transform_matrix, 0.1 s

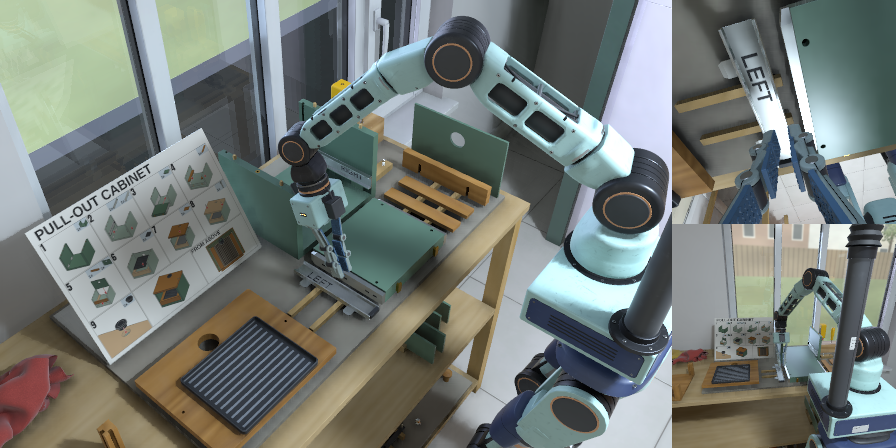R 473 205 92, -35 1 -94, 1 -100 -1, 13. Base. Camera -150 958 1119, 47 -56 -68, -77 -64 0
matrix: 0.936 0.006 -0.352 0.473 0.009 -1.000 0.007 0.205 -0.352 -0.010 -0.936 0.092; gripper: 0.013
base: 0.000 0.000 0.000

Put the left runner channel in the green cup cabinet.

matrix: 0.937 -0.004 -0.349 0.471 -0.004 -1.000 0.001 0.206 -0.349 0.001 -0.937 0.072
